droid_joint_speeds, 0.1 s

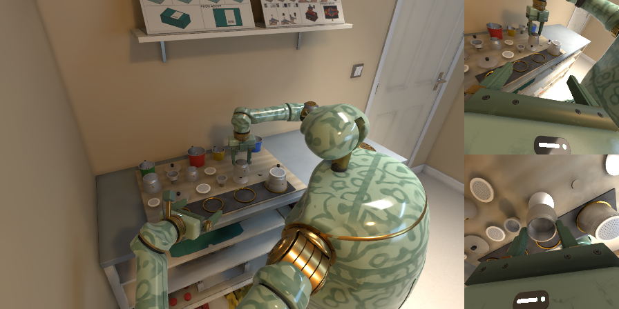R joints 110 43 -96 96 -118 109 -115, 524 -221 991, 0 0 -100, -73 -68 0, 56. L joints 36 78 -22 128 -57 55 -69, 401 181 1089, 16 -94 -32, -98 -17 2, 110. Torso joints 280. Base. Camera -4 592 1637, 49 -69 -53, -81 -58 0

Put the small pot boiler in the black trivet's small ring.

[-0.07, -0.57, 0.09, -0.14, 0.01, -0.02, 0.45, 0.58, 0.00, 0.00, 0.00, 0.01, 0.00, -0.01, 0.01, 0.00, 0.000, 0.000, 0.000, 0.00]
